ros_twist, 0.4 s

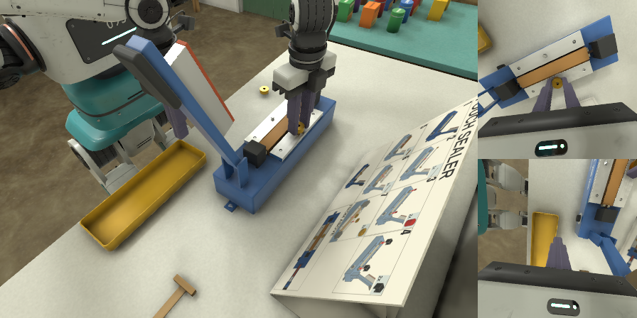R 383 -57 956, 0 0 -100, 100 7 0, 0. L 535 161 901, 0 0 -100, 20 98 0, 26. Camera 804 -300 1385, -48 46 -75, 74 67 -6

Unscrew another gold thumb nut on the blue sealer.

right_twist: {linear: {x: 0.000, y: 0.000, z: 0.000}, angular: {x: 0.00, y: 0.00, z: 0.00}}
right_gripper: {position: 0.000}
left_twist: {linear: {x: 0.000, y: 0.001, z: 0.000}, angular: {x: 0.00, y: 0.00, z: 0.12}}
left_gripper: {position: 0.039}
